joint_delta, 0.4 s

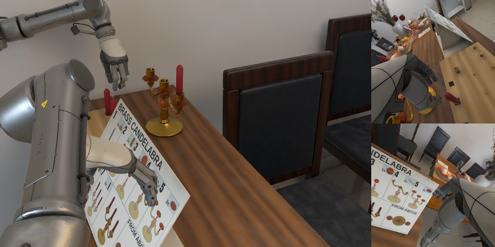R joints 67 57 -47 129 -122 98 -104, 511 -136 289, 1 0 -100, 100 0 1, 104, tips 9 -10 133, 25 112 135, 7 113 135, -11 113 131. L joints 25 68 -7 84 102 -87 -60, 576 537 184, 0 0 -100, -38 93 0, 35, tips 14 -25 134, 26 -76 135, 7 -77 135, -11 -43 71. Torso joints 770. Base. Camera 481 -720 806, 22 82 -53, 97 -25 2

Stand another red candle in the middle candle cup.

L485495501498498505485501t500500500i500500500m500500500r500500500 B500500500
